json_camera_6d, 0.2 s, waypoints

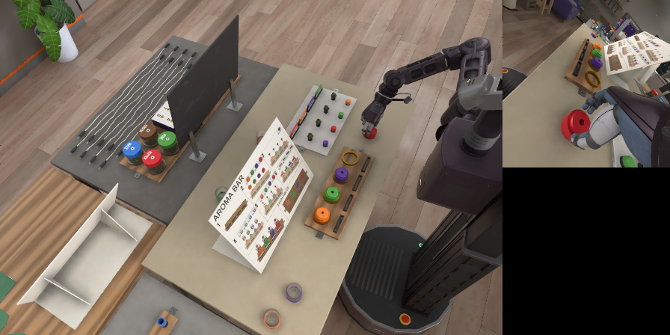R 470 -152 1445, 8 54 84, -70 63 -34, 44, tips 13 13 105, 19 70 105, 6 70 104, -8 34 55, -18 33 49. Base. Camera 1201, -8 -54 -83
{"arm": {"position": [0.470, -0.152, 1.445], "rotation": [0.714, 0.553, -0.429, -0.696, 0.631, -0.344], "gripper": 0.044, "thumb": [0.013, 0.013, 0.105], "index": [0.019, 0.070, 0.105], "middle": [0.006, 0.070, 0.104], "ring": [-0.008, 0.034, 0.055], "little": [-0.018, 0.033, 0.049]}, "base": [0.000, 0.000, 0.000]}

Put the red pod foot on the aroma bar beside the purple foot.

{"arm": {"position": [0.471, -0.145, 1.456], "rotation": [0.713, 0.554, -0.429, -0.696, 0.630, -0.343], "gripper": 0.025, "thumb": [0.013, 0.019, 0.103], "index": [0.019, 0.065, 0.105], "middle": [0.005, 0.065, 0.104], "ring": [-0.008, 0.034, 0.054], "little": [-0.017, 0.033, 0.049]}, "base": [0.000, 0.000, 0.000]}
